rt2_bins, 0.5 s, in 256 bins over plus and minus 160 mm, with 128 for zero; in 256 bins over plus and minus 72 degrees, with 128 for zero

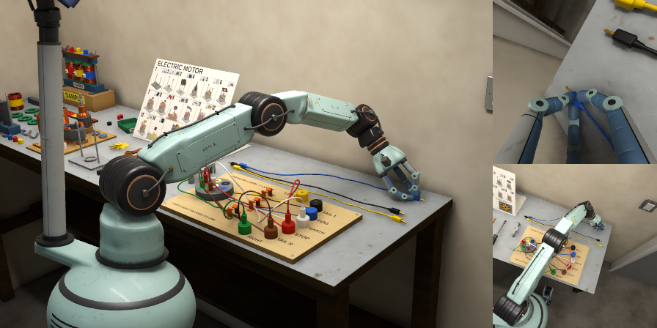R 608 -419 16, -6 -69 -72, 7 72 -69, 8, tips 0 -9 146, 12 5 146, -13 5 146. Base. Camera -943 -977 782, 75 54 -38, 57 -82 -5

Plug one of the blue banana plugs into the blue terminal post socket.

0 128 129 140 128 128 128 255 128 131 127 123 126 125 133 126 125 128 128 128
